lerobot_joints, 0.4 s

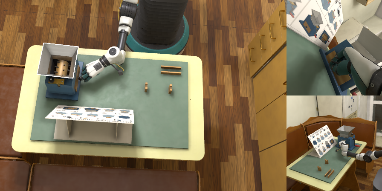R joints 60 9 37 -66 -48 61, 748 -451 60, 20 -61 -77, 67 -48 56, 0, tips 15 41 124, 24 50 125, 6 49 125, -10 41 61, -22 41 55. Torso joints 200. Base. Camera 1472 -229 1817, -35 6 -94, -4 100 8
{"j1.pos": 59.7, "j2.pos": 8.6, "j3.pos": 37.2, "j4.pos": -65.9, "j5.pos": -47.9, "j6.pos": 60.7, "grip.pos": 0, "thumb_x.pos": 14.9, "thumb_y.pos": 40.9, "thumb_z.pos": 123.7, "index_x.pos": 23.7, "index_y.pos": 49.7, "index_z.pos": 124.9, "middle_x.pos": 6.1, "middle_y.pos": 49.2, "middle_z.pos": 125.0, "ring_x.pos": -10.3, "ring_y.pos": 41.5, "ring_z.pos": 60.7, "little_x.pos": -21.7, "little_y.pos": 40.6, "little_z.pos": 55.1, "t1.pos": 199.9, "forward.pos": 0.0, "left.pos": 0.0, "turn_left.pos": 0.0}

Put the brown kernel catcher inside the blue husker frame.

{"j1.pos": 59.4, "j2.pos": 7.2, "j3.pos": 39.0, "j4.pos": -65.9, "j5.pos": -49.6, "j6.pos": 59.4, "grip.pos": 0, "thumb_x.pos": 14.4, "thumb_y.pos": 36.4, "thumb_z.pos": 124.2, "index_x.pos": 24.7, "index_y.pos": 55.2, "index_z.pos": 126.4, "middle_x.pos": 6.6, "middle_y.pos": 56.7, "middle_z.pos": 126.5, "ring_x.pos": -10.3, "ring_y.pos": 41.5, "ring_z.pos": 60.8, "little_x.pos": -21.3, "little_y.pos": 40.6, "little_z.pos": 55.1, "t1.pos": 199.9, "forward.pos": 0.0, "left.pos": 0.0, "turn_left.pos": 0.0}
